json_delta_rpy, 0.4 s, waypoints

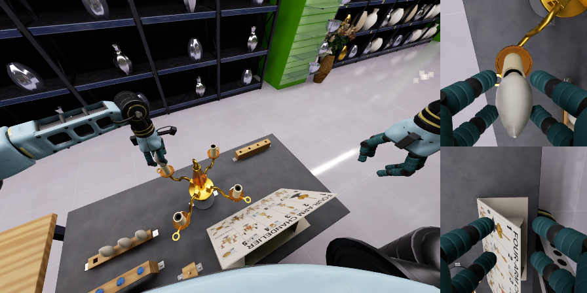R 275 -469 400, 0 0 -100, -96 -27 0, 33, tips 18 -25 131, 19 24 131, -19 24 131, -19 -24 131. L 487 153 282, -1 -1 -100, -99 -14 1, 28, tips 19 22 131, 19 -22 131, -19 -22 131, -19 22 131. Base. Head -10 50. Camera 129 -15 735, 63 -11 -77, -17 -98 0

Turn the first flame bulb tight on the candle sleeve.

{"right": {"position": {"x": -0.1, "y": -0.1, "z": 0.0}, "rotation": {"roll": -0.1, "pitch": 0.0, "yaw": 0.0}, "grip": 0.30, "thumb": {"thumb_x": -0.3, "thumb_y": -0.1, "thumb_z": 0.1}, "index": {"index_x": 0.0, "index_y": 1.0, "index_z": -0.1}, "middle": {"middle_x": 0.0, "middle_y": 0.1, "middle_z": 0.0}, "ring": {"ring_x": 0.0, "ring_y": 0.1, "ring_z": 0.0}}, "left": {"position": {"x": 0.8, "y": 1.0, "z": 0.0}, "rotation": {"roll": 0.9, "pitch": 0.8, "yaw": 59.0}, "thumb": {"thumb_x": 0.0, "thumb_y": -0.1, "thumb_z": 0.0}, "index": {"index_x": 0.0, "index_y": -0.8, "index_z": -0.2}, "middle": {"middle_x": 0.0, "middle_y": -0.1, "middle_z": 0.0}, "ring": {"ring_x": 0.0, "ring_y": -0.1, "ring_z": 0.1}}, "base": {"forward": 0.0, "left": -0.1, "turn_left": 0.0}}
